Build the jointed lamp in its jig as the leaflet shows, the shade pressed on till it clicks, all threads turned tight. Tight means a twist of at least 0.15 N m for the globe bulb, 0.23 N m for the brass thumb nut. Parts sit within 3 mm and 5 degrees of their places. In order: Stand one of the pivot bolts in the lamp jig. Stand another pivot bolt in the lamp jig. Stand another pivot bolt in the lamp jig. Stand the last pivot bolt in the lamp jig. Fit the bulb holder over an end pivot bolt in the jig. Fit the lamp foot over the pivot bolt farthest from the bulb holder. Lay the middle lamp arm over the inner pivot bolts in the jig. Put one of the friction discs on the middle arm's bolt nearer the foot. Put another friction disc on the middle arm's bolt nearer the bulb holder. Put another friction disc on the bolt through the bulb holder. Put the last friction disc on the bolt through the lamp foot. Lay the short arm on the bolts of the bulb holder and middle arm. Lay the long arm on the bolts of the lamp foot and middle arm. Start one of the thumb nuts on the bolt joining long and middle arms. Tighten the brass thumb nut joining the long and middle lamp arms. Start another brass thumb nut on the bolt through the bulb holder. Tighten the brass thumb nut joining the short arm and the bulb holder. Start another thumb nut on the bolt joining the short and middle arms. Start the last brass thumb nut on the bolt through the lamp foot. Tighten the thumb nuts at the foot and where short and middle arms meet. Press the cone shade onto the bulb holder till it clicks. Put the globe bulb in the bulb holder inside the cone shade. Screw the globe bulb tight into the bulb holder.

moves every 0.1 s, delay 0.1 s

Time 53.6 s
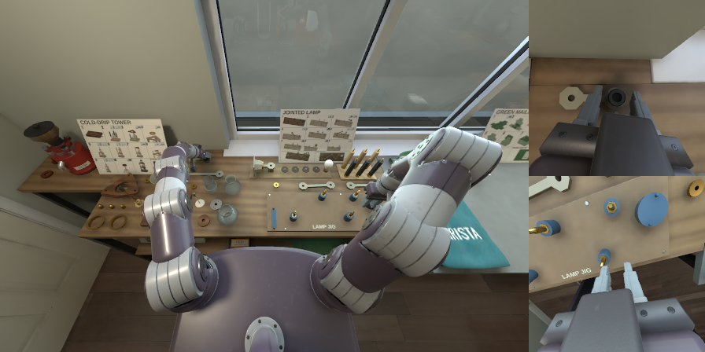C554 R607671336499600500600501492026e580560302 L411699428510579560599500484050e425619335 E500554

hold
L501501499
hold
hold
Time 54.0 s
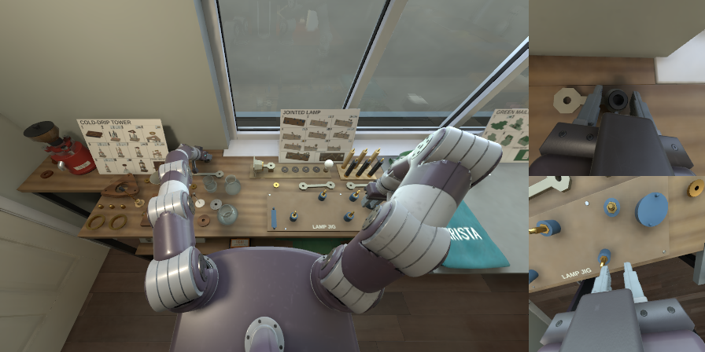C554 R607671336499600500600501492026e580560302 L411701428510579560599500484050e425621336 E500554

L499499499500500500460
L499499499500500500460
L500499498500500500460
hold
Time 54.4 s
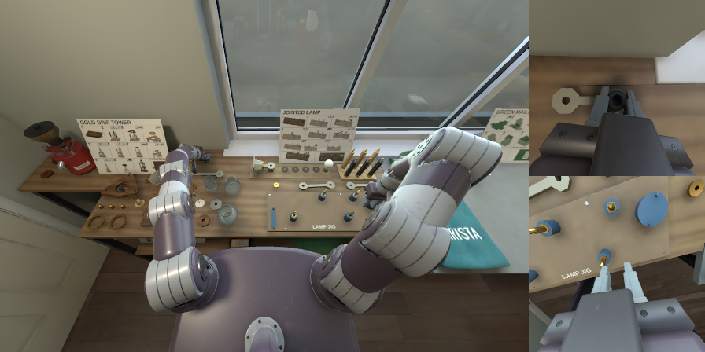C554 R607671336499600500600501492026e580560302 L411701428510579560599500484029e425621336 E500554

hold
hold
L500491499
L500484499
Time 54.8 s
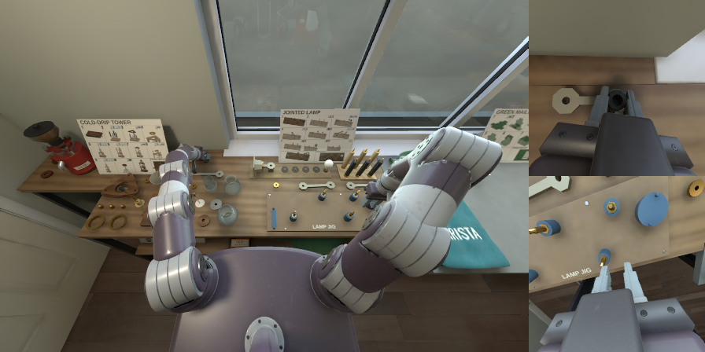C554 R607671336499600500600501492026e580560302 L411701428510579560599500484029e425620336 E500554

L500479499
L501482498
L500488498
L500495498
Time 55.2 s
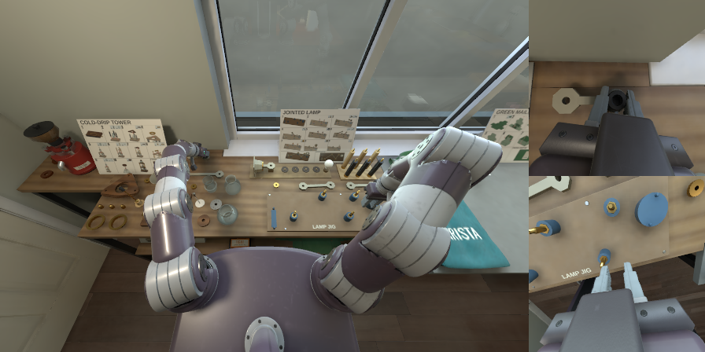C554 R607671336499600500600501492026e579560302 L411694428510579560599500484029e425614336 E500554

hold
hold
B500496500
B500485500
B500470501
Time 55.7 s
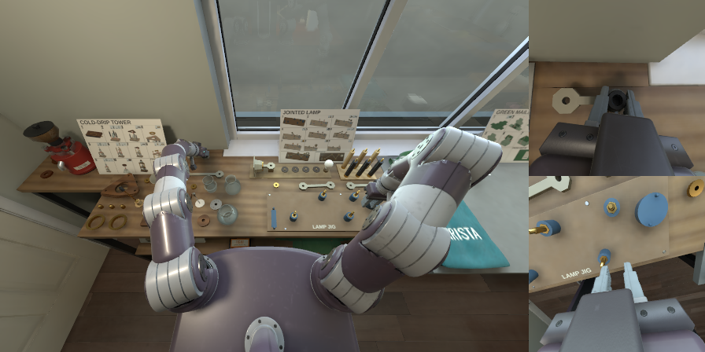C554 R607671336500600500600500492026e582560302 L412694428510579560599500484029e428613336 E500554

B501456502
B501447501
B500444501
B500448501
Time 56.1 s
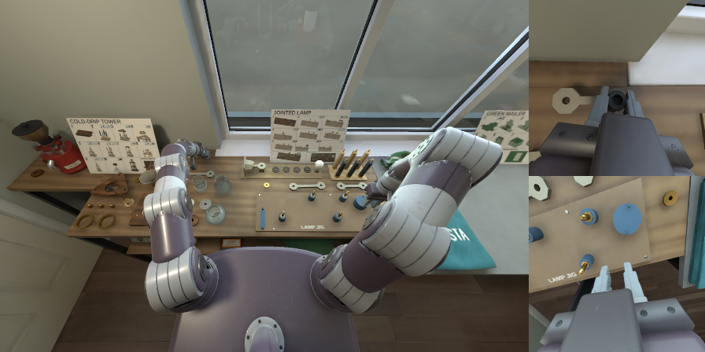C554 R607672336499600500600501491026e583561302 L412694428510579560599500484029e429613335 E500554

B501456501
B501469501
B500485501
hold
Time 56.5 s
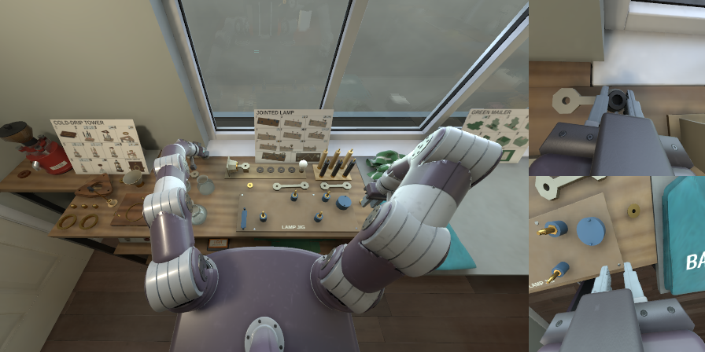C554 R605672336499600500600501492026e577560302 L410693428509579560599500484029e423614335 E500554

hold
hold
hold
hold
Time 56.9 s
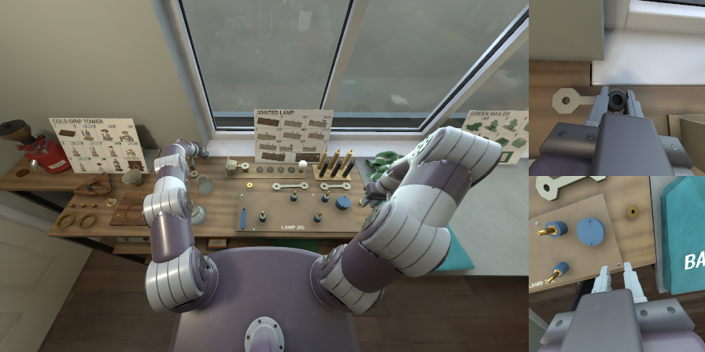C554 R607671336500600500600500492026e581560302 L412694428510579560599500484029e426613336 E500554

hold
hold
hold
R502494494500501500500 L501490498
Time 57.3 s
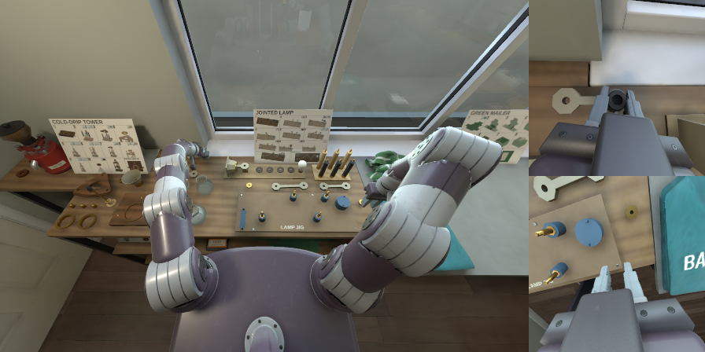C554 R607671336499600500600501492026e579560302 L411694428510579560599500484029e425613335 E500554

R506491487500502500500 L505480496500501500500
R512491474500503500500 L515469492500502500500
R517493463500504500500 L525465487500502500500
R520496456500504500500 L536467483500503500500
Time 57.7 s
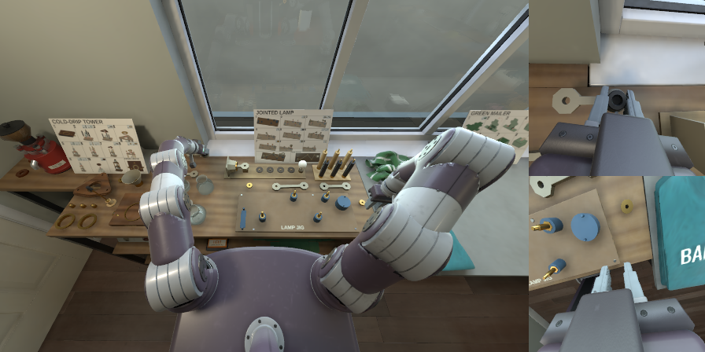C554 R611668328500600501599501488026e581557295 L415685426511579561598500483029e429600333 E500554

R521499453500504500500 L544473480500503500500
R522500453499505500500 L549480479499503500500
R522499453499505499500 L551486478499503500500
R522499453499505499500 L551490478499504500500
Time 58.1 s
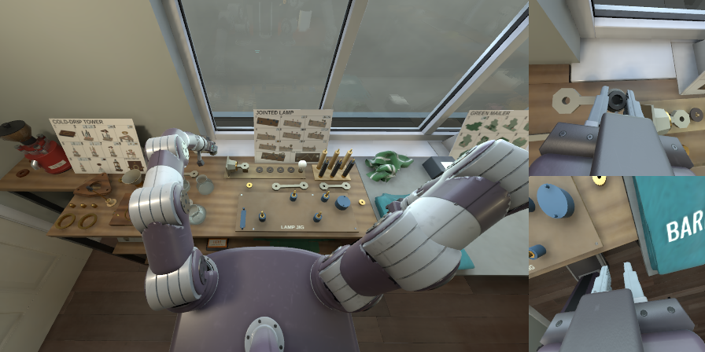C554 R620668310499600501598501481026e585555285 L434675419512579560598500479029e439585329 E500554

R521499452499505500500 L551492478
R521500452499505500500 L551495477500503499500
R522500452499505499500 L551496477500503499500
R522499452499505499500 L551497478500504500500
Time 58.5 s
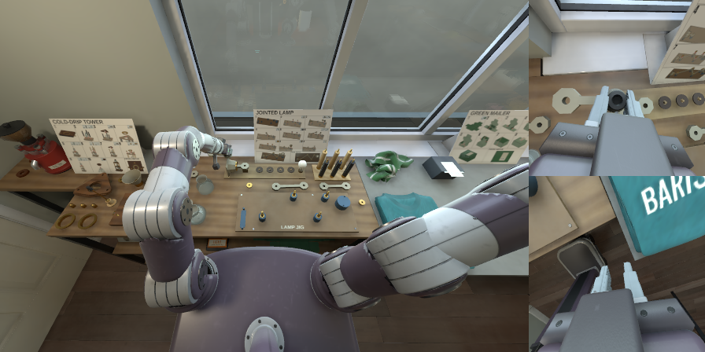C554 R629668290499600501597501474026e590556275 L455672410515579559597500475029e450579322 E500554

R521499453499505499500 L551499478500503500500
R520501455499505499500 L550500478500503499500
R518503459499504500500 L550499478500503499500
R512506470499503500500 L550499478500503500500
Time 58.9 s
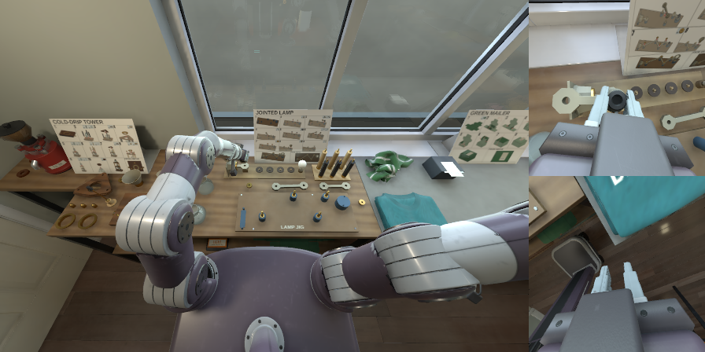C554 R638669271500600501595501467026e595558266 L477671402517579559596500471029e461577316 E500554

R507507482499502499500 L550499478499503500500
R503505491 L550500478499503499500
L549499479500503499500
L549499479500503500500
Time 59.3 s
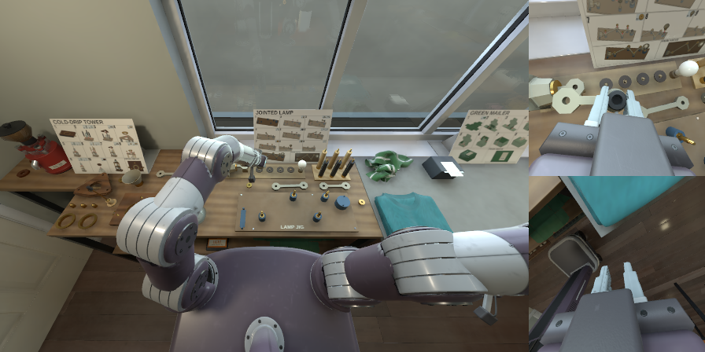C554 R641671265500600501594500465026e597560263 L499672393519579558595500468029e472576313 E500554

L550499478500503500500
L550499478500503500500
L550499478500503499500e527500493
L550499478500504499500e527503491
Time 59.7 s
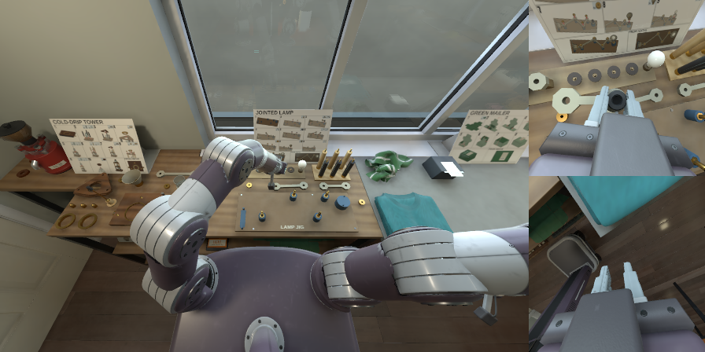C554 R641671265500600500594500465026e597560263 L521671384521579557593501464029e484574310 E500554

L549498479
L549498479500503500500
L550499479500503500500
L550498479501503499500
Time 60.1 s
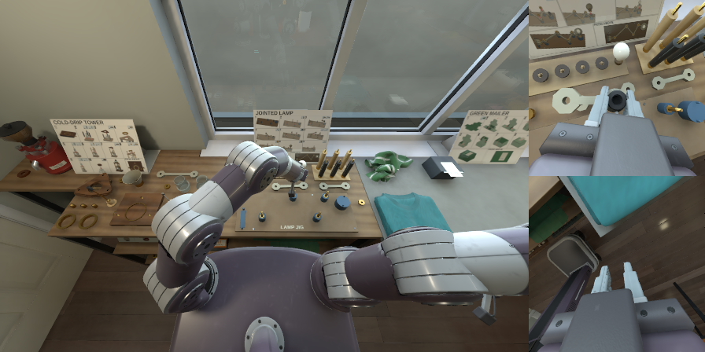C554 R641672265500600500594500465026e597561264 L543672375523580556592501461029e497575307 E500554

L550498479501503499500
L550498479500503499500
L550498479500503499500
L550497479501503499500
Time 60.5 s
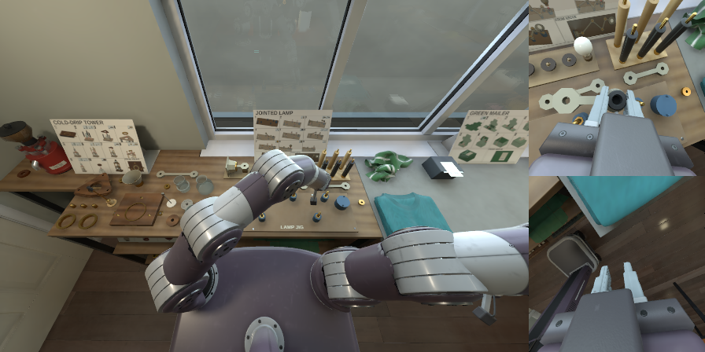C554 R641672265500600500594500465026e597560264 L564672366526580555590500457029e509579303 E500554

L549498479501503499500
L548500480500503499500
L544501482500503499500
L532504487
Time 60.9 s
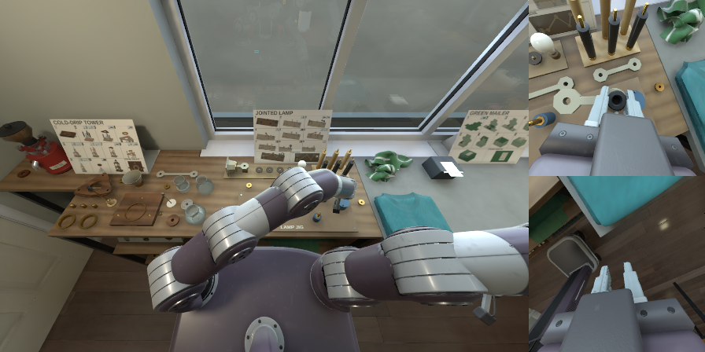C554 R641672265500600500594500465026e597560264 L586673357528580554589500454029e518590298 E500554

L519506493501502499500
L508504497
hold
L498499500
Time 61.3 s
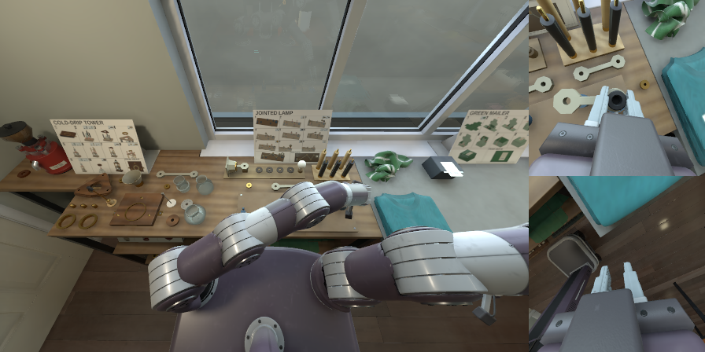C554 R641672265500600500594500465026e597560264 L593675354529579554588500452029e521595296 E500554

hold
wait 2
L498499500
R498499500 L498499501
hold
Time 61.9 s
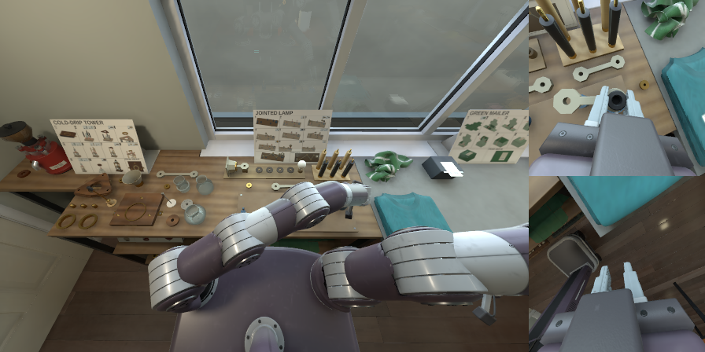C554 R641672265500600500594500465026e597560264 L593675354530579554588500452029e521595297 E500554

L498498500
hold
hold
L500502497499500501500
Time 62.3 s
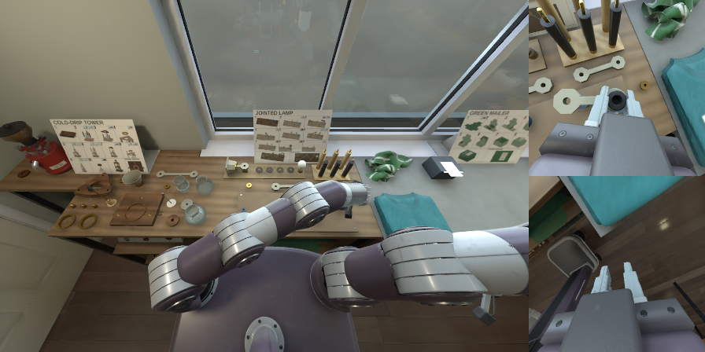C554 R641672265500600500594500465026e597560264 L593675355530579554588500452029e521595297 E500554

L502505495498501502500
L503507496498501501500
L501509497498501501500
L500510498
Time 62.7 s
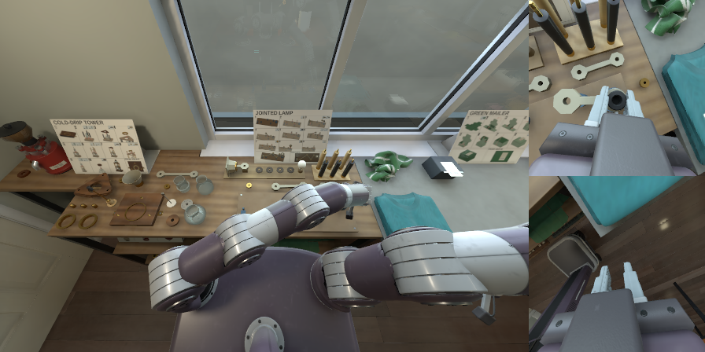C554 R641672265500600500594500465026e597560264 L594678353528581551587500451029e522599297 E500554

L499508499
L499504500
L498501499
hold
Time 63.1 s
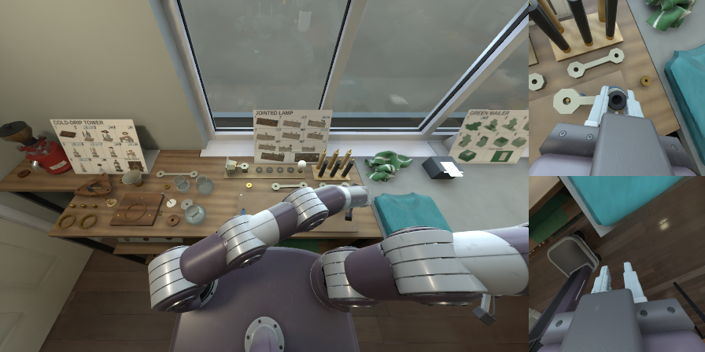C554 R641672265500600500594500465026e597560264 L594681353528582550587500451029e522601297 E500554

hold
hold
hold
L499500500
L499502500
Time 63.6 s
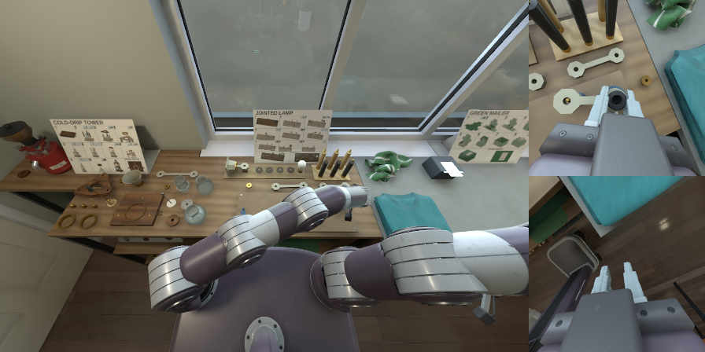C554 R641672265500600500594500465026e597560264 L594682353528582550587500451029e522601297 E500554

L498503499
L498503499
L499504499
L499505500
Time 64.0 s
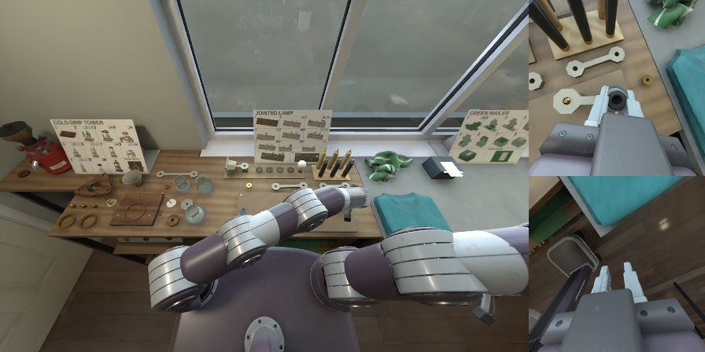C554 R641672265500600500594500465026e597560264 L594684353528582550587500451029e522603297 E500554

L499504500
L498504499
L498504499
L498504499
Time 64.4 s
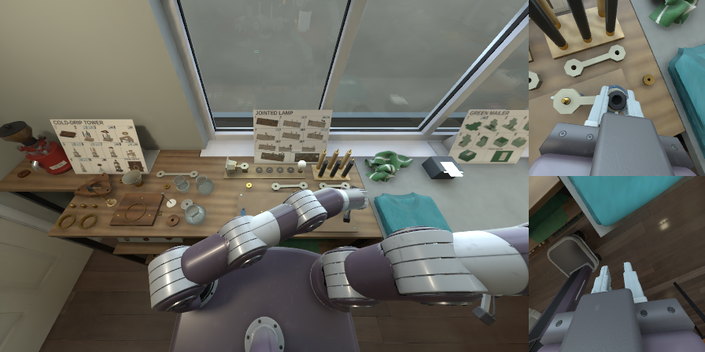C554 R641672265500600500594500465026e597560264 L594686353528582550587500451029e522605297 E500554

L499504500
L499504500
L498504499500500499500
L498503499
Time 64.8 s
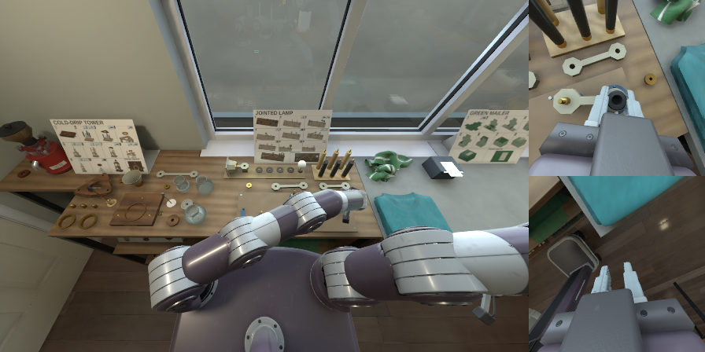C554 R641672265500600500594500465026e597560264 L594688353529582550587500451029e523607297 E500554

L498502499
L499501499
hold
hold
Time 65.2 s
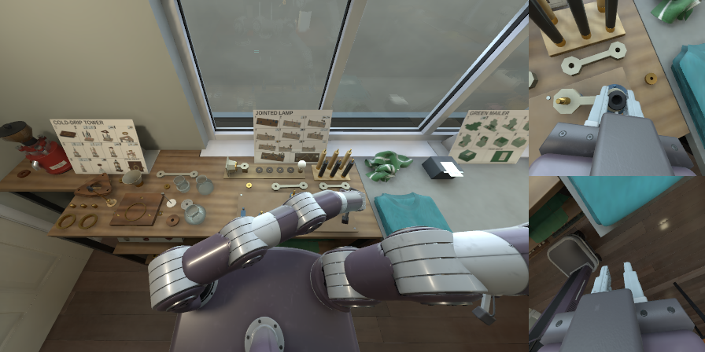C554 R641672265500600500594500465026e597560264 L594689353529581550587500451029e523608297 E500554

hold
L498500500500500500515
hold
hold
L499499499
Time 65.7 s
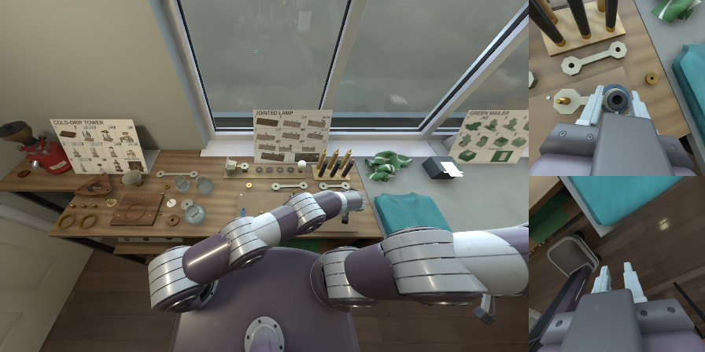C554 R641672265500600500594500465026e597560264 L594690353528582550587500451044e523608297 E500554

hold
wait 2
L496491496
L493483493
L487477494502499499500
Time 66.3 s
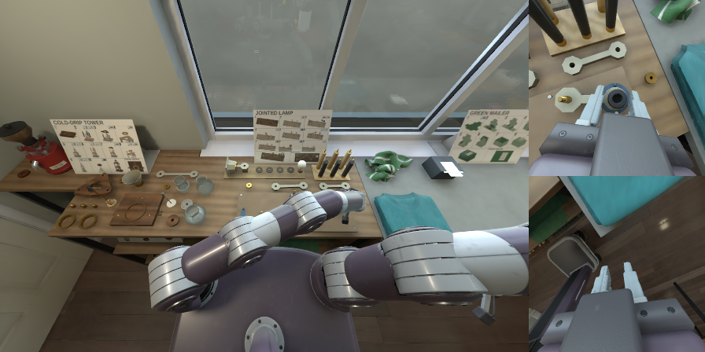C554 R641672265500600500594500465026e597560264 L593686352529581551587500451044e522603297 E500554

L478475499506496498500
L466475509512493497500
L456477518516491496500
Re502501500 L451479523519491494500e479485497
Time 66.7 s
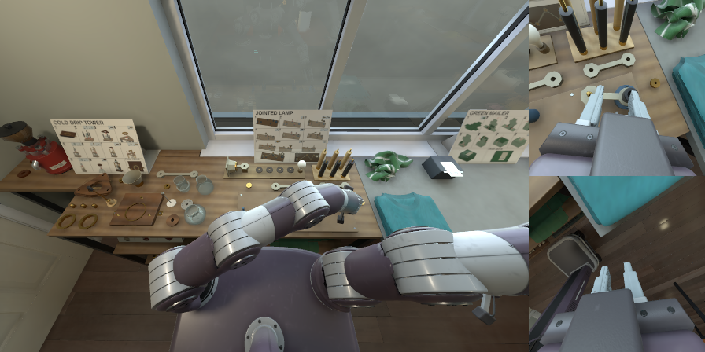C554 R641672265500600500594500465026e597560264 L581676356527571565591503458044e517588295 E500554

L450482524519492493500
L450483524519494492500
L451483524519496492500
L451486524518498492500
